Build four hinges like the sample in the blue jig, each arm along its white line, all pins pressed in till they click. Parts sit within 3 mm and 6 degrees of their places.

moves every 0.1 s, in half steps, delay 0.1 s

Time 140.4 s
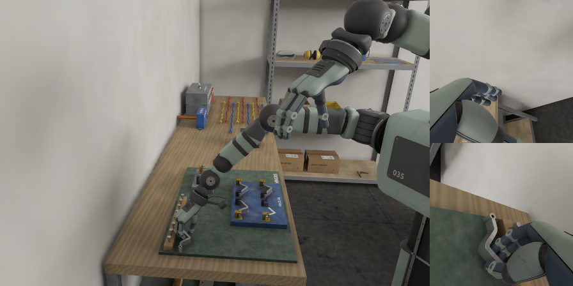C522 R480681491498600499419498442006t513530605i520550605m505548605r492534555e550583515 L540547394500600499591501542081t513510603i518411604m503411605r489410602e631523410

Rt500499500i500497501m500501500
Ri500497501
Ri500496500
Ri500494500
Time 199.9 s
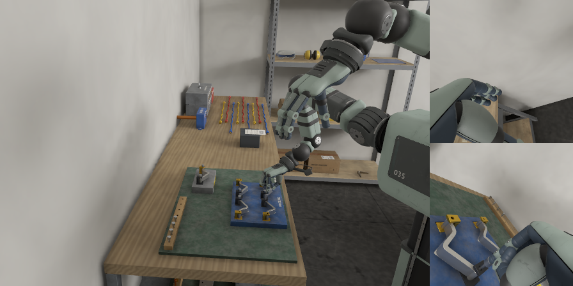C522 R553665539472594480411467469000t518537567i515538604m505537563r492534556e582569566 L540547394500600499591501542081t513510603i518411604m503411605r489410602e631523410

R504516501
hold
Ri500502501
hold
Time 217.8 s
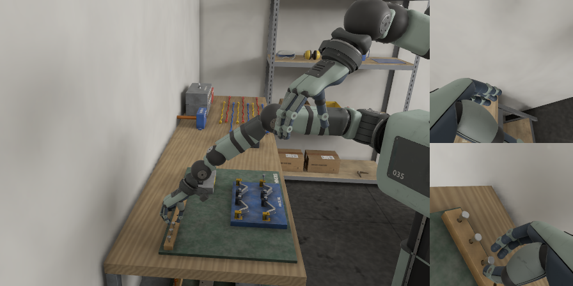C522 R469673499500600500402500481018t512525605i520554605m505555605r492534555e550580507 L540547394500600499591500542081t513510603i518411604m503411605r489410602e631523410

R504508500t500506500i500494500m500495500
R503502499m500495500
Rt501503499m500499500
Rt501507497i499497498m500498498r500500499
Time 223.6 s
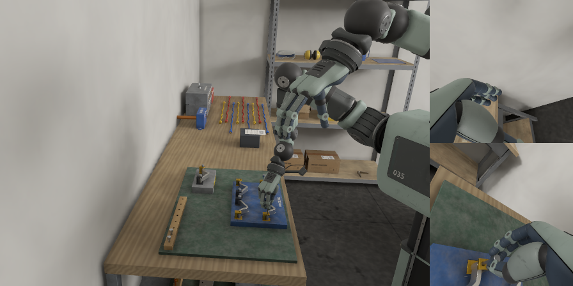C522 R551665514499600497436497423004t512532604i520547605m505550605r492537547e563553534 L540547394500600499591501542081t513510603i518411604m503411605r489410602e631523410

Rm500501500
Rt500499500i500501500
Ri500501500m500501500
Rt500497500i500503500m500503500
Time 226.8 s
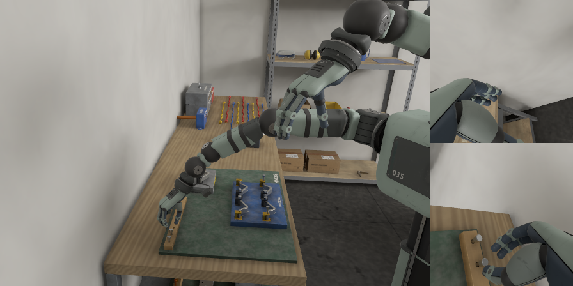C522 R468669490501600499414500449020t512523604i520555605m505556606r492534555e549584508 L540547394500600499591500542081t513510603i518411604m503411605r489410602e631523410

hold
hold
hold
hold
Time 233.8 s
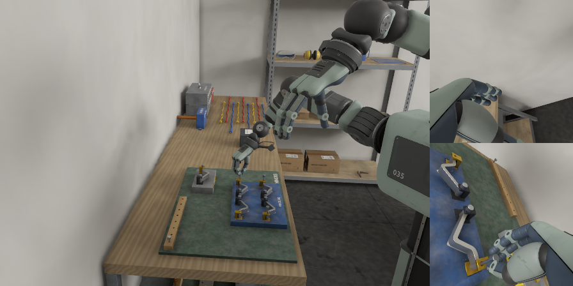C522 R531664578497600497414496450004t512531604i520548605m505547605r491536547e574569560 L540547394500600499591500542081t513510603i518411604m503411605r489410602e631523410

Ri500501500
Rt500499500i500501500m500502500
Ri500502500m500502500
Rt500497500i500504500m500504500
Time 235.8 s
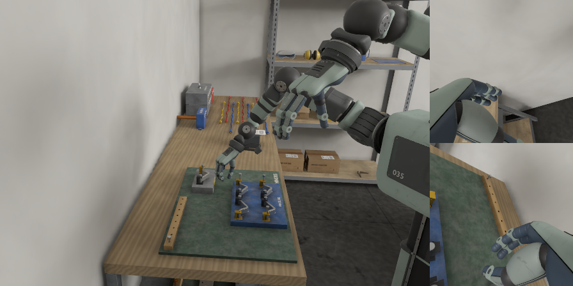C522 R511657547498600498414497449020t513523605i520555605m505555605r492534555e563557538 L540547394500600499591500542081t513510603i518411604m503411605r489410602e631523410

R447496415500502500500
R447496415
R447496415501500498500
R447496415
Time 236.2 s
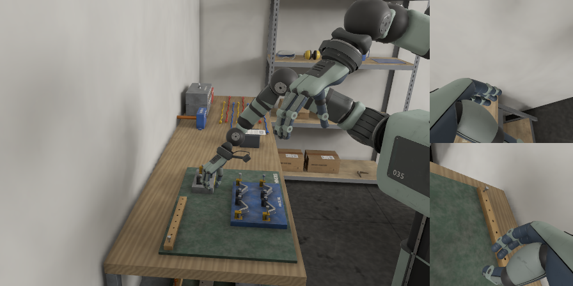C522 R499657529499600498414498450020t513523605i520555605m505555605r492534555e558557527 L540547394500600499591501542081t513510603i518411604m503411605r489410602e631523410

R446496413
R447496415502500501500
R447496415
R449496416
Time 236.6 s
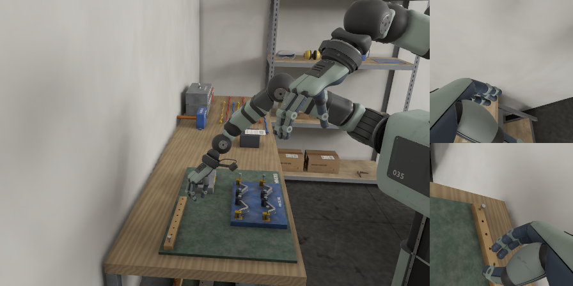C522 R488657512499600499414499449020t513523605i520555605m505555605r492534555e555559518 L540547394500600499591501542081t513510603i518411604m503411605r489410602e631523410

R447496415
R447498415
R447502415503502499500
R452514424
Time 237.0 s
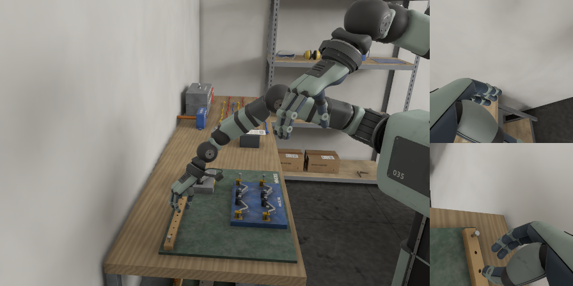C522 R476657493500600499414499449020t513523605i520555605m505555605r492534555e552565508 L540547394500600499591501542081t513510603i518411604m503411605r489410602e631523410

R460530436
R474544456
R489548479
R498540493
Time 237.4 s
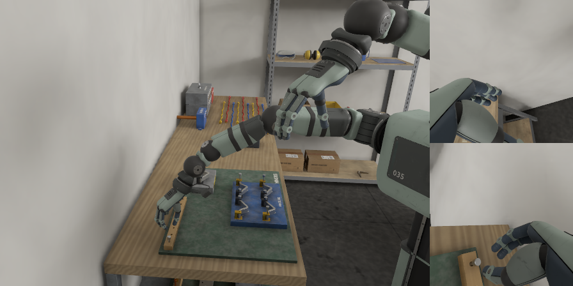C522 R467667481501600500414501450020t513523605i520555605m505555605r492534555e549584502 L540547394500600499591500542081t513510603i518411604m503411605r489410602e631523410

R503526499
R504510500
hold
hold
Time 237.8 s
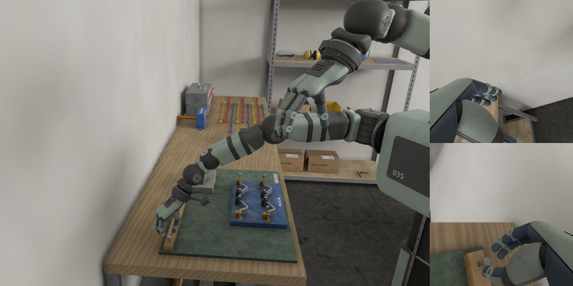C522 R467670481500600500414500450020t513523605i520555605m505555605r492534555e549588502 L540547394500600499591501542081t513510603i518411604m503411605r489410602e631523410

hold
hold
R507496498
hold
hold
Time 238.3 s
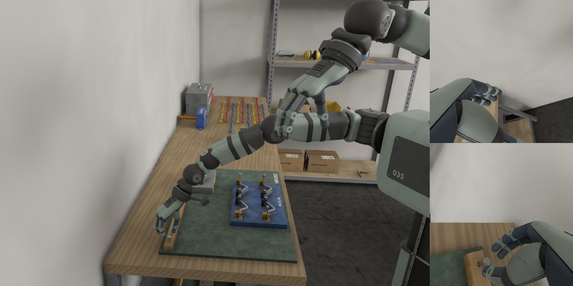C522 R467670481500600500414500450020t513523605i520555605m505555605r492534555e549588502 L540547394500600499591500542081t513510603i518411604m503411605r489410602e631523410

hold
R504508500
R506516500t500503500i500499500m500498500
R506518500t500506500i500495500m500495500
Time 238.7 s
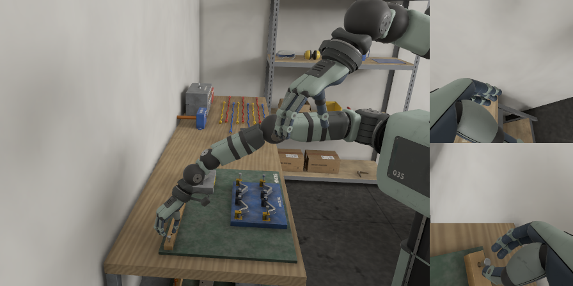C522 R468672480500600500414500450020t513523605i520555605m505555605r492534555e549589502 L540547394500600499591501542081t513510603i518411604m503411605r489410602e631523410

R504516500t500506500m500495500
R504510500t500506500i500495500m500495500
Rt500505500i500495500m500495500
Rt500505498i500498499m500498499
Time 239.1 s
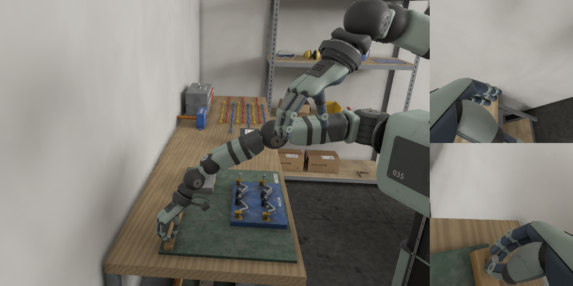C522 R468675481500600500414500450009t513529605i520551605m505550605r492534555e550592503 L540547394500600499591500542081t513510603i518411604m503411605r489410602e631523410

Rt501509497i500497499m500497498r500500498
Rt501512495i499496498m500496497
Rt501510496i499495498m500495498r500500497
Ri499494498
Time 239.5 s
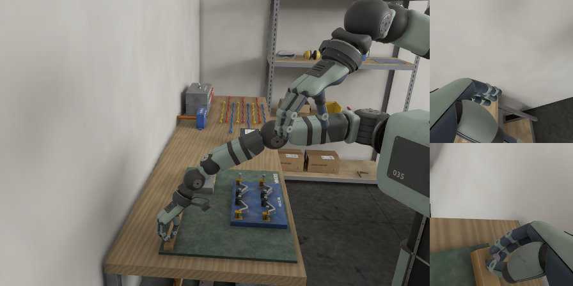C522 R468675481500600500414500450005t513532604i520550605m505548605r492534554e550592503 L540547394500600499591500542081t513510603i518411604m503411605r489410602e631523410

Rr500500498
R506494500r500500498
R506482500r500500498
R507470498
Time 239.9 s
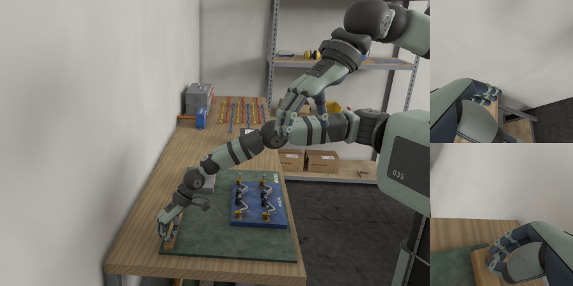C522 R468674481500600500414500450004t513532604i520549605m505548605r492534551e549591502 L540547394500600499591500542081t513510603i518411604m503411605r489410602e631523410

R513468501r500500498
R522472509498498499500
R543478521
R566484536t501509497r500501498
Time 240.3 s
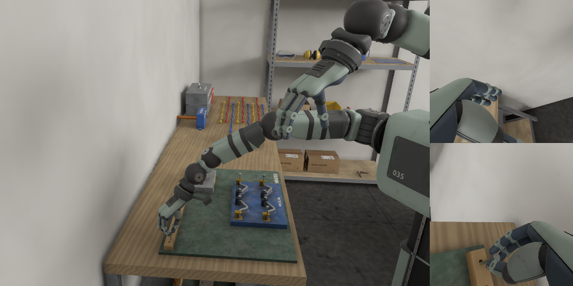C522 R470669482500600499414500449004t513532604i520549605m505548605r492534549e550579503 L540547394500600499591500542081t513510603i518411604m503411605r489410602e631523410

R582486544499500502500
R589488547
R592488550
R592488550498500499500
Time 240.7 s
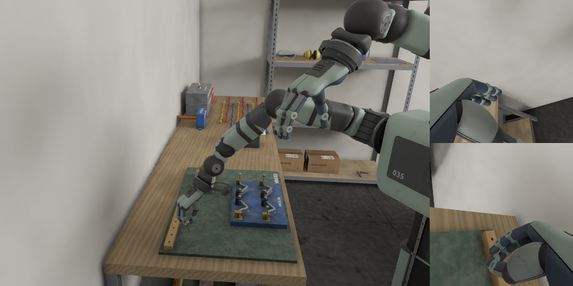C522 R485666491499600498414498449004t513532604i520549605m505548605r492535547e552566504 L540547394500600499591500542081t513510603i518411604m503411605r489410602e631523410

R590490549
R591490552
R590488549500500500500
R590488549
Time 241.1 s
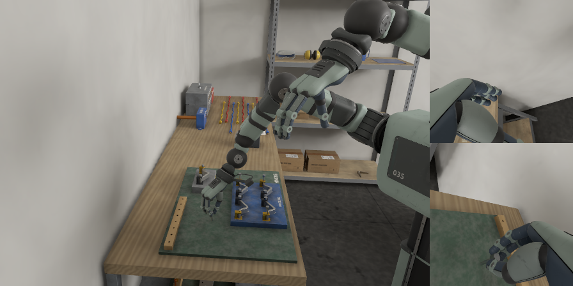C522 R504664503499600498414498450004t513532604i520549605m505548605r492535547e556556510 L540547394500600499591500542081t513510603i518411604m503411605r489410602e631523410

R588488549498500499500
R580490543497500501500
R559496531
R536500518
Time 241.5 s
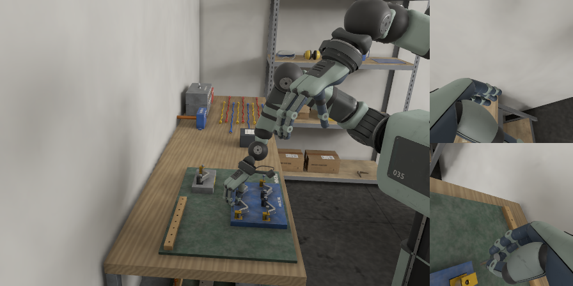C522 R522661514497600497413496450004t513532604i520549605m505548605r492535547e560550520 L540547394500600499591500542081t513510603i518411604m503411605r489410602e631523410

R518502509
hold
hold
hold
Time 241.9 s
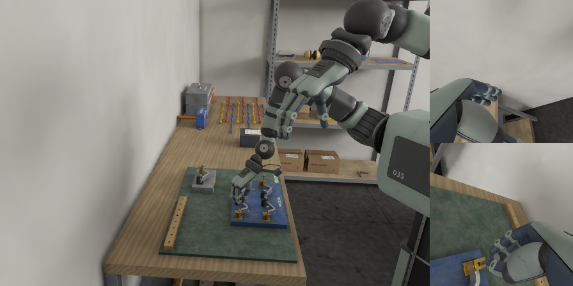C522 R527662516498600496413496450004t513532604i520549605m505548605r492535547e560551523 L540547394500600499591500542081t513510603i518411604m503411605r489410602e631523410

hold
hold
hold
hold
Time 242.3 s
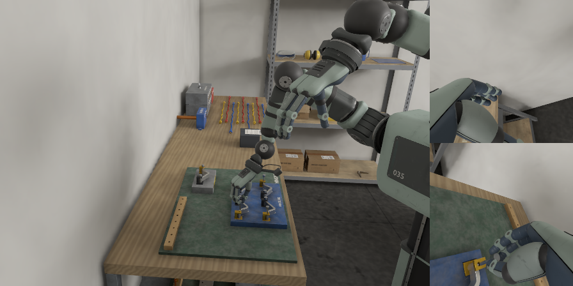C522 R527662516498600497413496450004t513532604i520549605m505548605r492535547e560551523 L540547394500600499591501542081t513510603i518411604m503411605r489410602e631523410

hold
R502502501
R500506500
R501508498498500499500
R503508499
R503508499
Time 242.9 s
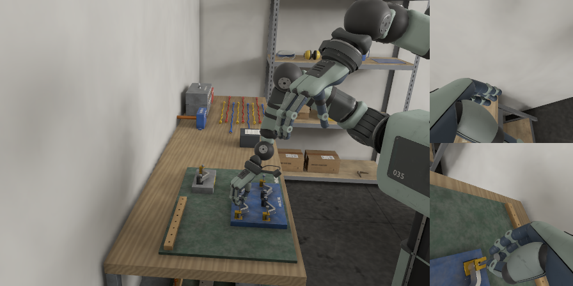C522 R526663516498600496413496450004t513532604i520549605m505548605r492535547e560552523 L540547394500600499591500542081t513510603i518411604m503411605r489410602e631523410

R503506499t501508498i498493498r500501500
hold
hold
hold
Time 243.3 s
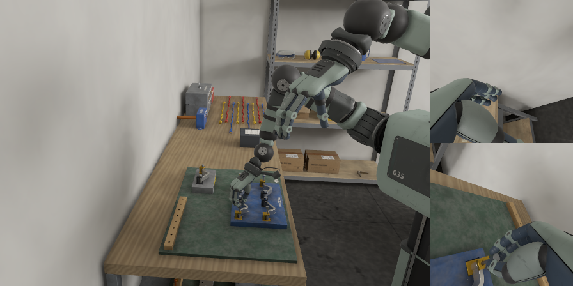C522 R526665516498600496413496450004t513531604i520548605m505547605r492536547e559553524 L540547394500600499591500542081t513510603i518411604m503411605r489410602e631523410

R503500499t501508498i499496499m500498499
R503504499t500503499i500499499m500499499
Rt500499500i500500499m500501500
Ri500501500
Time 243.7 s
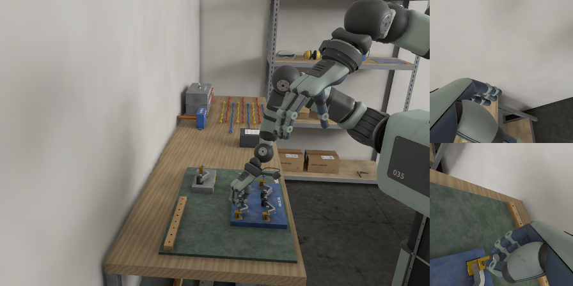C522 R526665516498600496413496450005t513530605i520549605m505548605r492536547e559554524 L540547394500600499591501542081t513510603i518411604m503411605r489410602e631523410

Rt500499500m500501500
Rt500499500i500501500m500501500
Rt500497500i500503500m500503500
Rt500496500i500504500m500505500
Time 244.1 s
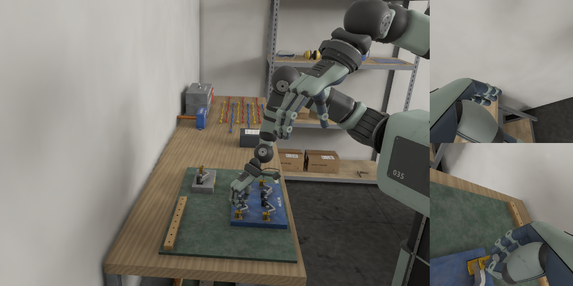C522 R526665516498600496413496450008t513529605i520550605m505549605r492536547e559554524 L540547394500600499591500542081t513510603i518411604m503411605r489410602e631523410

Ri500503500m500504500r500499501
Rr500499504
Rr500499504
R503496499t500499500i500501501m500502501r500499505
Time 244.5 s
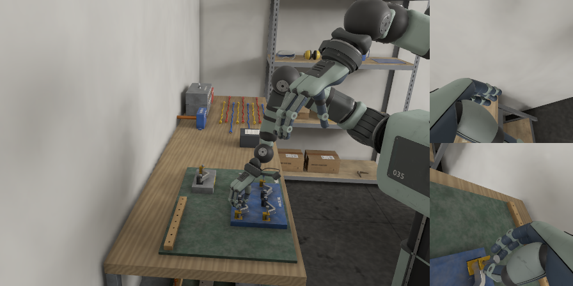C522 R526665516498600496413496450016t513525605i520554605m505553605r492535549e559554524 L540547394500600499591500542081t513510603i518411604m503411605r489410602e631523410

R502486501t500498500i500502501r500499504
R504478501i500501500r500499504
R504474500m500501500
R503474497
